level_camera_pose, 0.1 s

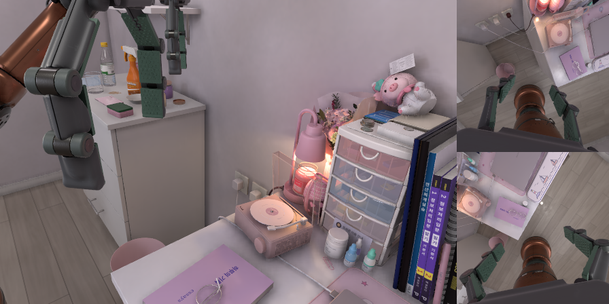R -90 123 257, 0 100 0, -11 0 -99, 138. L -107 126 683, 3 100 -8, 1 -8 -100, 88. Camera 490, 1 45 89, 100 -3 0
R477531314500600500489500401138 L473532421503600492501492400088

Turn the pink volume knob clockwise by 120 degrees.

L482543410508599485511484402048
